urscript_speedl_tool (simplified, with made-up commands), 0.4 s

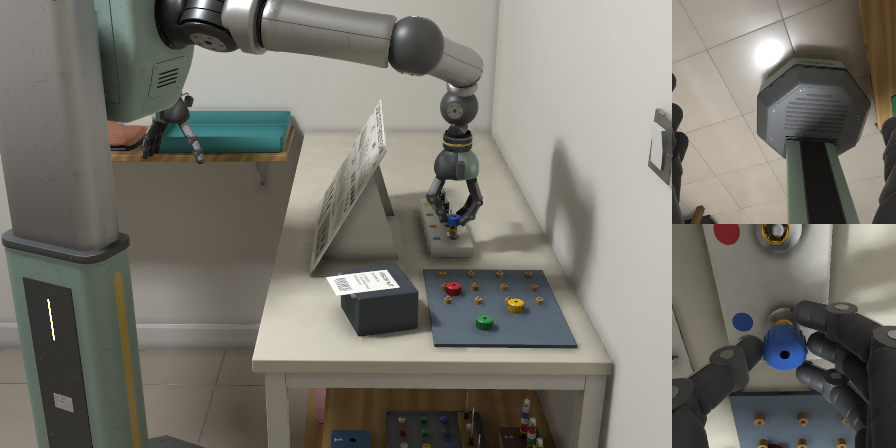R 244 640 1650, 0 100 0, 100 0 2, 28, tips 0 -22 145, 23 15 145, 0 23 147, -23 14 145. L -408 609 2006, 0 100 0, 90 0 -44, 126, tips 0 76 145, 23 -74 147, 0 -74 147, -23 -74 147. Base. Camera 721, 0 37 93, 100 1 0

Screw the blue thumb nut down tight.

right: speedl(in_tool([-0.002, 0.000, 0.000, 0.01, 0.00, -2.12]), a=5)
right: rq_move(174)
right: set_thumb([0.000, -0.023, -0.002])
right: set_index([0.000, 0.021, 0.003])
right: set_middle([0.000, 0.013, 0.000])
right: set_ring([0.000, 0.021, 0.003])
left: speedl(in_tool([0.000, 0.000, 0.000, 0.00, 0.00, 0.00]), a=5)
left: rq_move(0)
left: set_thumb([0.000, 0.000, 0.000])
left: set_index([0.000, 0.000, 0.000])
left: set_middle([0.000, 0.000, 0.000])
left: set_ring([0.000, 0.000, 0.000])
set_base([0.000, 0.000, 0.000])
